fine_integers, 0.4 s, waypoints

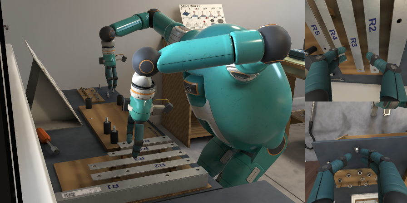R 357 -427 34, -3 5 -100, 1 100 5, 20, tips 0 -19 145, 12 18 147, -12 18 147. L 521 376 87, 8 -18 -98, 26 95 -15, 48, tips 0 33 145, 12 -32 147, -12 -32 146. Base. Camera 830 1262 504, -36 -88 -30, -93 37 1
35670,-42653,3424,-128,-31091,-718,2020,0,-1926,14532,1151,1804,14654,-1152,1805,14654,52095,37633,8735,3914,30074,-2554,4804,0,3341,14520,1151,-3193,14681,-1152,-3154,14635,0,0,0

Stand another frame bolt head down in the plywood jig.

35680,-42653,3405,-135,-31085,-709,2053,0,-1848,14466,1152,1838,14665,-1152,1838,14665,52170,48336,6332,3,31360,-539,4794,0,3318,14518,1151,-3204,14674,-1151,-3165,14629,-4,-24,-1
